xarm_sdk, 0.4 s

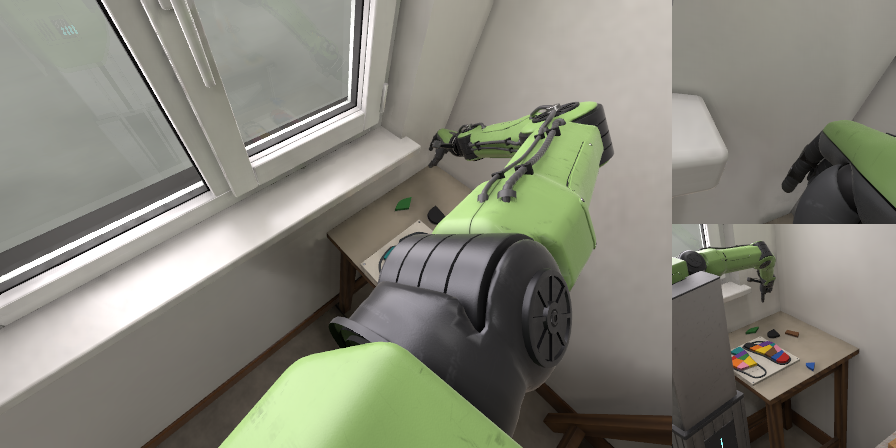R 311 -773 164, 25 -6 -97, 53 -83 19, 34, tips 15 13 124, 15 81 125, 6 43 74, -10 40 66. Base. Head -49 56. Camera 97 -54 761, 37 -43 -82, -75 -66 0
arm.set_servo_cartesian([310.6, -772.7, 164.3, 169.1, -10.4, 34.4])
arm.set_gripper_position(300)
arm.move_thumb(15.2, 13.2, 124.5)
arm.move_index(15.2, 80.7, 125.5)
arm.move_middle(6.5, 43.5, 74.3)
arm.move_ring(-9.9, 40.2, 66.4)
base.move(0.0, 0.0, 0.0)
head.move(-48.7, 55.5)

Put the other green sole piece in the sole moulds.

arm.set_servo_cartesian([312.5, -774.1, 121.6, 169.5, -10.3, 34.4])
arm.set_gripper_position(301)
arm.move_thumb(15.3, 13.4, 124.5)
arm.move_middle(6.5, 43.5, 74.4)
arm.move_ring(-9.9, 40.2, 66.5)
